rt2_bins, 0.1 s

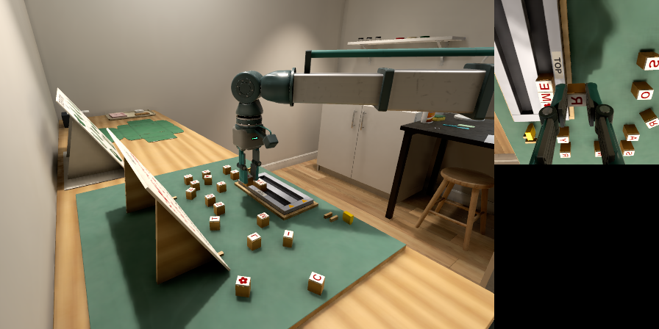R 550 -567 80, 0 0 -100, 100 0 0, 21. Base. Camera 899 -44 370, -51 -77 -38, -83 55 -1

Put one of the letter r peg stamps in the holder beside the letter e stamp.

0 121 132 126 128 128 128 223 128 128 128
